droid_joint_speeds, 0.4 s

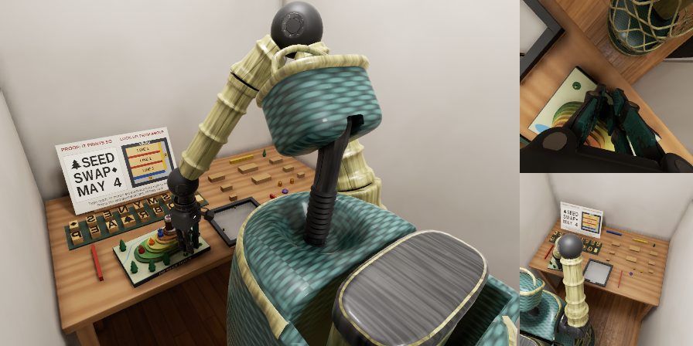R joints 154 -4 40 128 -27 -31 33, 470 80 70, 0 0 -100, -49 87 0, 15. Torso joints 517. Base. Camera -219 348 740, 69 -54 -49, -59 -80 5

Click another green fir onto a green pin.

[-0.01, -0.01, -0.01, 0.00, 0.00, 0.01, 0.00, 1.00, 0.000, 0.000, 0.000, 0.000]
